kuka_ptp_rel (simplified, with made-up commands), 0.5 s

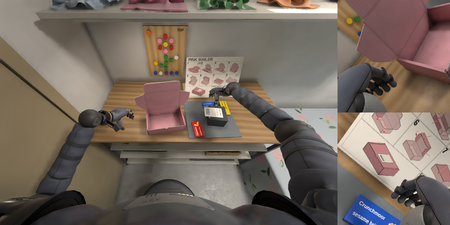R joints 56 39 -64 61 56 -45 17, 696 -321 851, 0 0 -100, 100 10 0, 67, tips 15 6 124, 21 88 126, 4 88 125, -12 89 122, -28 91 108. L joints 2 34 -6 123 39 -75 1, 465 234 908, 6 -3 -100, -91 42 -7, 62, tips 15 -8 124, 21 -86 125, 4 -85 125, -13 -86 122, -27 -88 110. Torso joints 746. Base. Head 0 53. Camera 125 0 1449, 61 0 -80, 0 -100 0

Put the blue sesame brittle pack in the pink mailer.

R: PTP_REL {A1 -2.59, A2 -3.52, A3 0.13, A4 -7.13, A5 0.59, A6 5.31, A7 -3.51}
R: GRIP(66.9)
L: GRIP(62.7)
